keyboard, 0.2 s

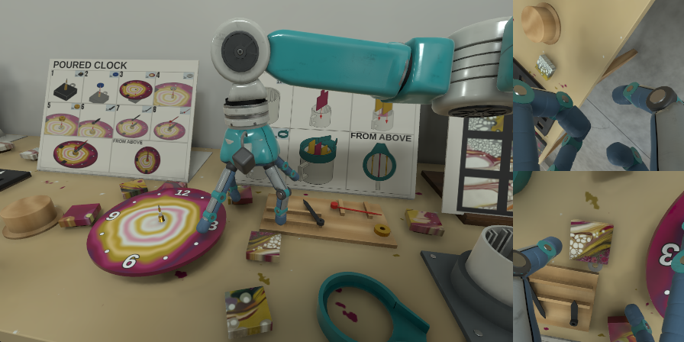R -2 222 321, 8 99 -7, -68 10 73, 85, tips 0 -51 124, 93 0 111, 0 48 123, -97 0 108. L -393 145 134, -20 86 46, 88 36 -30, 32, tips 0 26 122, 19 0 91, 0 -20 123, -19 0 91. Base. Head -34 27. Camera 1151, 0 45 89, 100 0 0

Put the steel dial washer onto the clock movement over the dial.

R> d13 f3 s4 k5 q2 l4 x4 thumb 0 4 0 index 1 0 -1 middle 0 2 0 ring 0 0 -1 L> x1
